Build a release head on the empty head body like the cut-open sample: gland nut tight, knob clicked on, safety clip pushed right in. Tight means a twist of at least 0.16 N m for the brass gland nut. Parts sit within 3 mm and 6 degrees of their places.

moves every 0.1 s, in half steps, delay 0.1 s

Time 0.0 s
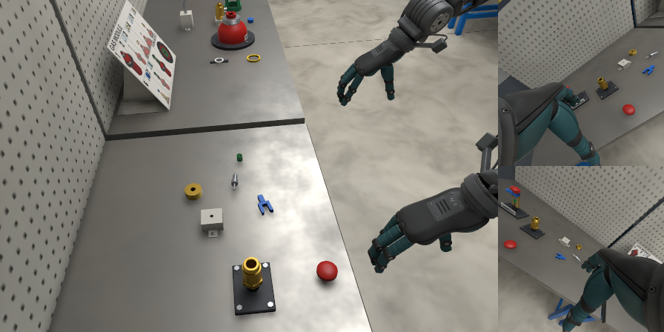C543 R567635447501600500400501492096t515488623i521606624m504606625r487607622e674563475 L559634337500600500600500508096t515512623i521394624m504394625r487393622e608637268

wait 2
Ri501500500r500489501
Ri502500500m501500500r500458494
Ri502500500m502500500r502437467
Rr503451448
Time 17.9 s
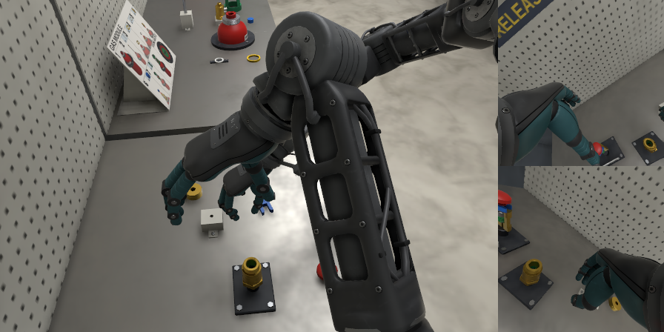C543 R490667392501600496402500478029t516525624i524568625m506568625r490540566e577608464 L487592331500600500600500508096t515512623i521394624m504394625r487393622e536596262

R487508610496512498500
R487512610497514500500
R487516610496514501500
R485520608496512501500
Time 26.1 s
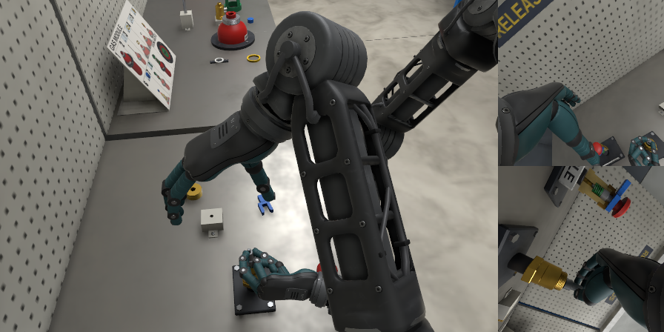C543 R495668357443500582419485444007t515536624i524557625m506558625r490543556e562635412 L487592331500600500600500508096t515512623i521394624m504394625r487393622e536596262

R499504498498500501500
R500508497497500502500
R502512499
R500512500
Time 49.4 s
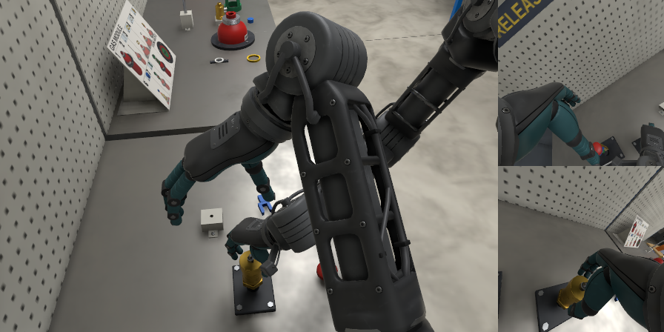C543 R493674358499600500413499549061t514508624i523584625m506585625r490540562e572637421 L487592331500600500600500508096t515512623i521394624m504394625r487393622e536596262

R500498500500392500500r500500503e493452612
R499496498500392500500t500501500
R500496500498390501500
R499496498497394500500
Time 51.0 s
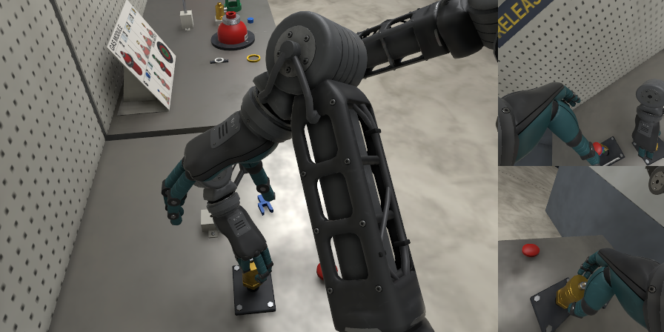C543 R494675359499600500574500433059t515510624i523584625m506584625r490540566e535604429 L487592331500600500600500508096t515512623i521394624m504394625r487393622e536596262

R500500500503390500500
R498500501503390500500
R500500500503398500500t500505500i500495500m500495500e473478434
R500500500503422500500
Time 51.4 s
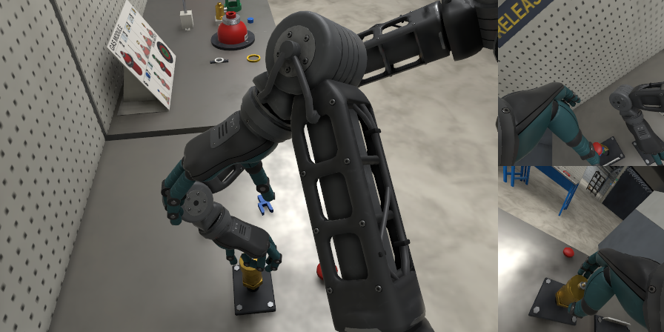C543 R494674359500600499600500506058t515510624i523583625m506584625r490540566e527599412 L487592331500600500600500508096t515512623i521394624m504394625r487393622e536596262

R498500501503450500500i500495500m500495500
R500500503503476500500t500504500i500495500m500495500
Rt500504500i500495500m500495500
R500500500t500504500i500495500m500495500
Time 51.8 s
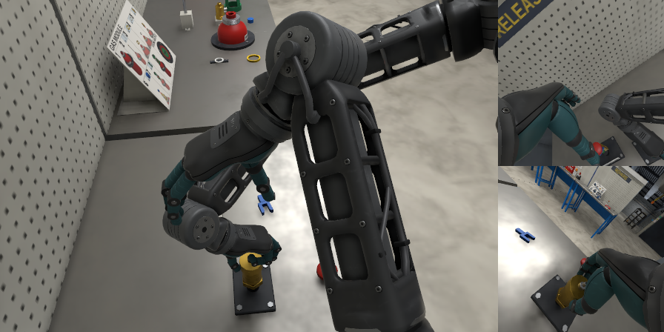C543 R494674359500600500593500537046t515515625i523577626m506577626r490540566e526598409 L487592331500600500600500508096t515512623i521394624m504394625r487393622e536596262

Rt500501500i500499500m500499500
R500500500500506500500t501506499i500497499m500497499r500500499
R499500498500524500500t501512498i499495499m500495498r500500497
R500500497500548500500t501513498i499494499m500494498
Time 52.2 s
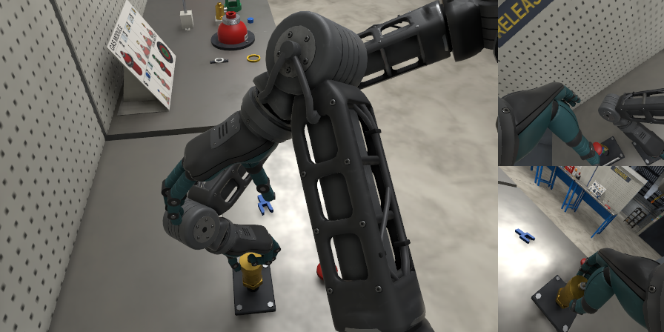C543 R494674359500600500595500530044t515516624i524575625m506575625r490540565e527598410 L487592331500600500600500508096t515512623i521394624m504394625r487393622e536596262

R502500499500576500500t501514498i499492499m500493498r500500497e514512541
R502500499500596500500r500500497
R499500498499604498500
R499500498497606500500r500500497e537516584
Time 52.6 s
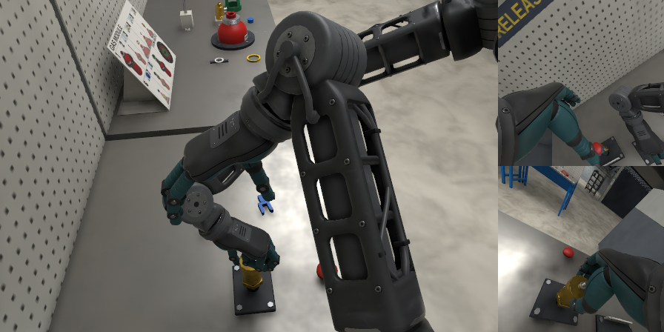C543 R494675359500600501594500466043t515517624i524575625m506574625r490540561e531602421 L487592331500600500600500508096t515512623i521394624m504394625r487393622e536596262

R499498498497606500500
R500498500497606500500m500494499r500501497
R499498498499606498500
R499498498500604500500e551496576
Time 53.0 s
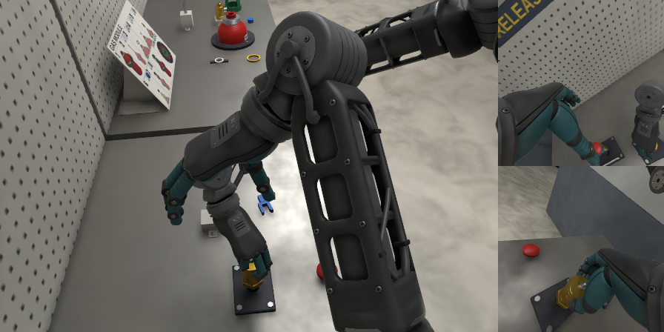C543 R494675359500600501542501409043t514517624i524575625m506574625r490541557e541605439 L487592331500600500600500508096t515512623i521394624m504394625r487393622e536596262

R499498498498596501500r500501499
R499498498497590500500
R499498498497586500500e551520535
R499498498497584500500t502514498r500501499e561546518
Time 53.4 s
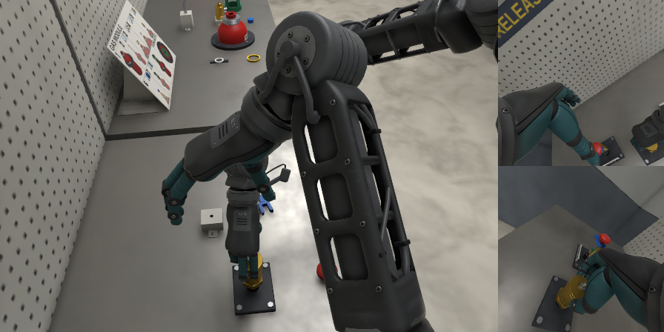C543 R494675359500600501476501403043t514517624i524575625m506574625r490542557e551605450 L487592332500600500600500508096t515512623i521394624m504394625r487393622e536596262

R500500500498584501500e558550506
R500500500500584500500
R499500498500584500500
R499500498500590500500
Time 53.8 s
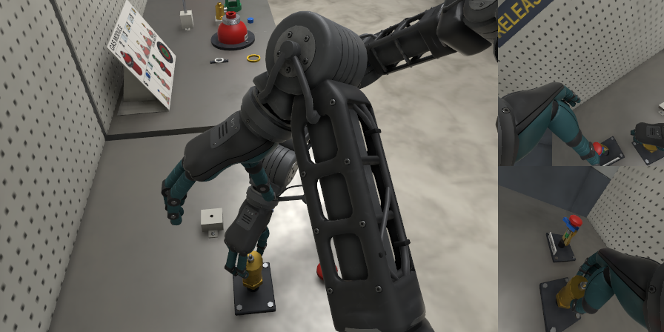C543 R494675358500600500424500435043t514517624i524575625m506574625r490543556e562615450 L487592331500600500600500508096t515512623i521394624m504394625r487393622e536596262

R499500498500600500500
R499500498500606500500
R500502500500608500500t504514498
R500502500502608499500
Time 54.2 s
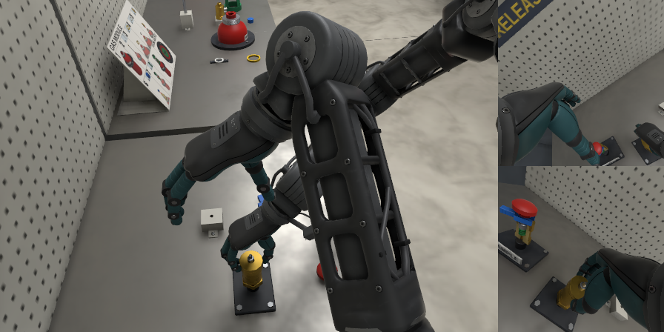C543 R494675358500600499400500504043t514517624i524575625m506574625r490543556e568629435 L487592331500600500600500508096t515512623i521394624m504394625r487393622e536596262

R499502498502606499500e497546387
R500502497502596499500
R500502497502582499500
R500502497502560499500
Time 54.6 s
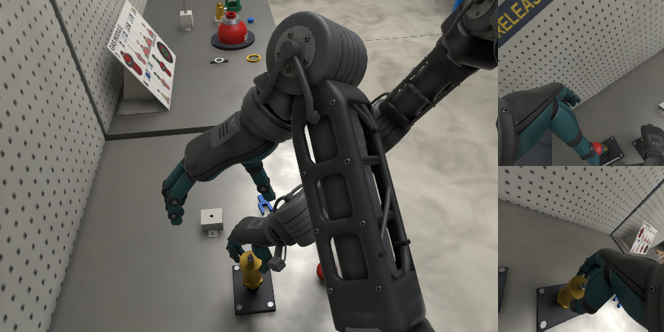C543 R494675359499600499426500567043t514516624i524574625m506574625r490543556e568637414 L487592331500600500600500508096t515512623i521394624m504394625r487393622e536596262

R500502497503536498500t504513498i499494499m500495499
R500502497502518496500t502506499i499497499m500497499
R500502497500508497500t500499500i500501500m500501500
Rt500498500i500502500m500502500
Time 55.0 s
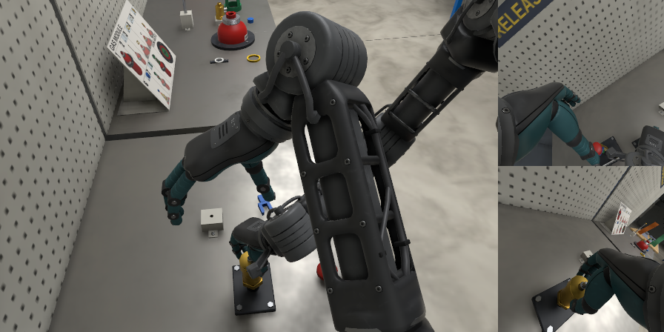C543 R494674359499600499439500580044t514515624i524575625m505575625r490543556e568638408 L487592331500600500600500508096t515512623i521394624m504394625r487393622e536596262

R500502497502496499500t500496500i500504500m500504500
R500502497502474499500t501493500i500508500m500509500r500499503
R502500499500444500500t501496500m501509500r500498506e502488565
R501500502500418500500i500504500m501505500r500497507
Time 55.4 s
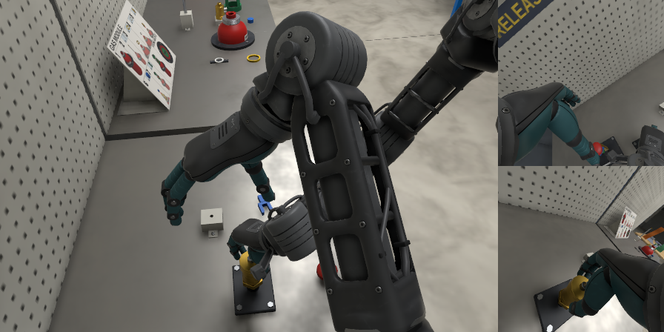C543 R494675358499600500425500566058t515510624i524583625m506583625r490542559e568637414 L487592331500600500600500508096t515512623i521394624m504394625r487393622e536596262

R500498503500402500500m501500500r500499506
R500500500500394500500m500499500r500500504e499456613
R502500499500390500500
R500498500500390500500
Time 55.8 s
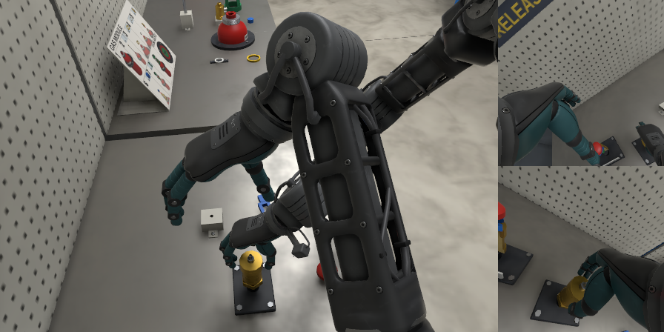C543 R494675358500600501400500496059t515510624i524583625m506584625r490540565e567628437 L487592331500600500600500508096t515512623i521394624m504394625r487393622e536596262

R502498499500390500500r500500501
R500498500498396501500
R500498500497404500500e453428545
R499498498499410498500e436418530
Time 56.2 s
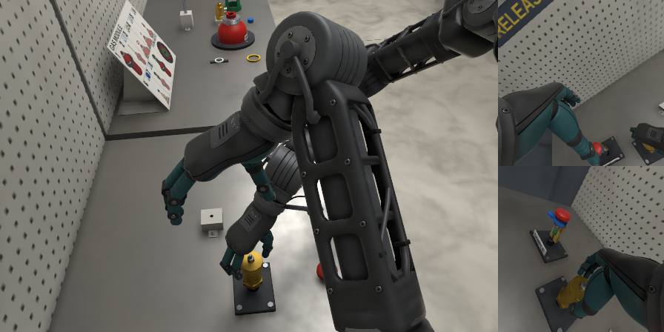C543 R494675358500600501431500428059t515510624i524583625m506584625r490540566e561614450 L487592331500600500600500508096t515512623i521394624m504394625r487393622e536596262

R497498500500416500500e430416515
R497498502500422500500e438432499
R498500504499424498500
R498500501499422498500
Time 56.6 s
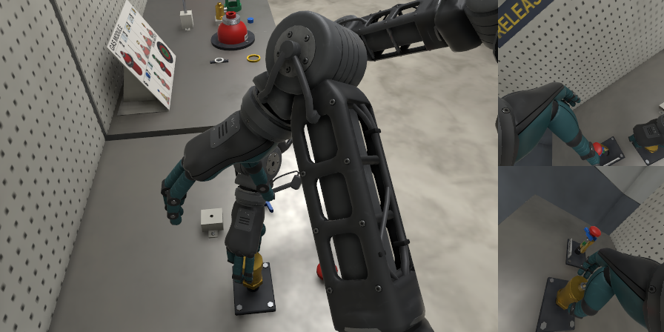C543 R494675359499600501482501402059t515510624i524583625m506584625r490540566e548601451 L487592332500600500600500508096t515512623i521394624m504394625r487393622e536596262

R500498497499418498500
R500498497500410500500
R502500499500398500500e447500427
R502500499500392500500
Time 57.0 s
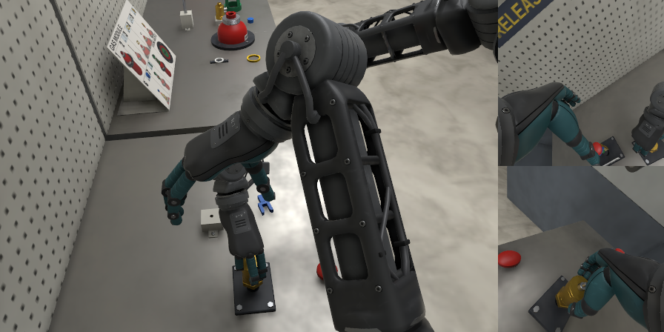C543 R494675359500600500547500412059t515510624i524583625m506584625r490540566e540602439 L487592331500600500600500508096t515512623i521394624m504394625r487393622e536596262

R499500498501392502500
R500502500503392500500
R501502502503392500500e456480409
R500500503504390502500
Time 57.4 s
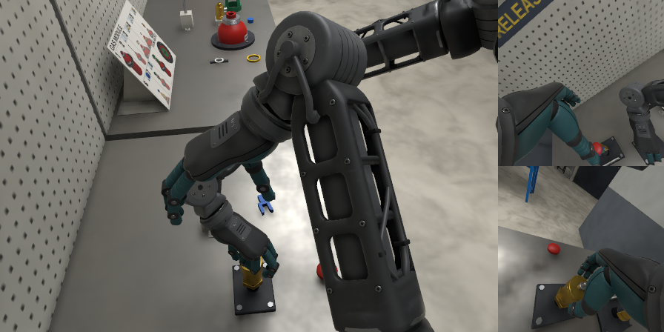C543 R494675359500600498596499472059t515510624i524583625m506584625r490540566e530600420 L487592331500600500600500508096t515512623i521394624m504394625r487393622e536596262

R498500504504392502500t500503500i500498500m500498500
R498500501504412502500t500505500i500495500m500495500
R498500501503438500500t500505500i500495500m500495500
R500500503503466500500t500505500i500495500m500495500
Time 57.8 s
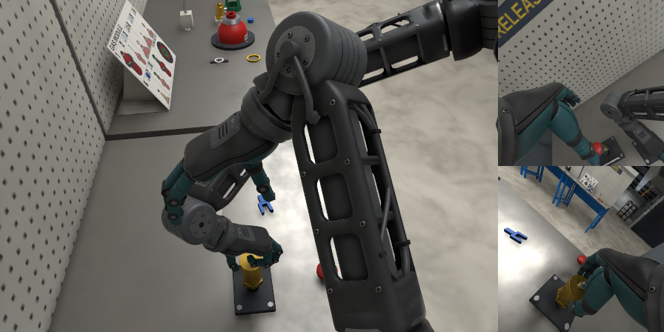C543 R494675359500600499593500536051t515514624i524579625m506580625r490540566e526597409 L487592331500600500600500508096t515512623i521394624m504394625r487393622e536596262

Rt500504500i500495500m500495500
R500502500501498502500t500499500i500495500m500495500
Ri500495500m500495500
R500500500t500501500i500499500m500499500
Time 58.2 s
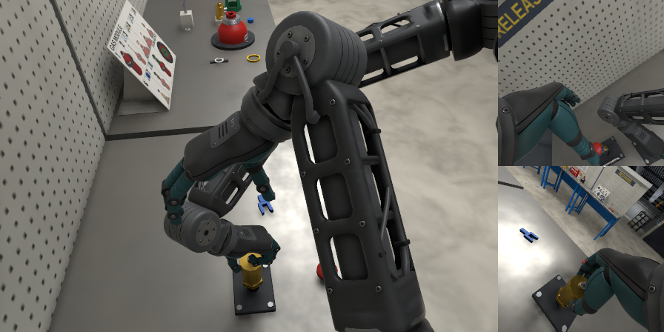C543 R494675359500600500591500541046t515514624i524575626m506575626r490540566e526597408 L487592331500600500600500508096t515512623i521394624m504394625r487393622e536596262

Rt500507499i500498499m500498499r500500499
R497500500500506500500t501513499i499495499m500496498r500500497
R500500500500526500500t501514498i499493499m500494498
R500500500500552500500m500493498r500500497e504504524
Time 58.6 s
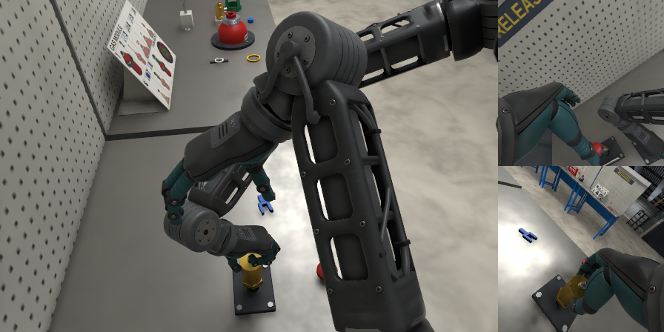C543 R494675359500600500594500533043t515516624i524575625m506575625r490541563e526597409 L487592331500600500600500508096t515512623i521394624m504394625r487393622e536596262

R500500500500578500500i499492499m500492498r500500497
R500500500499596498500
R500500500499604498500r500500497
R499498498499606498500e538512586
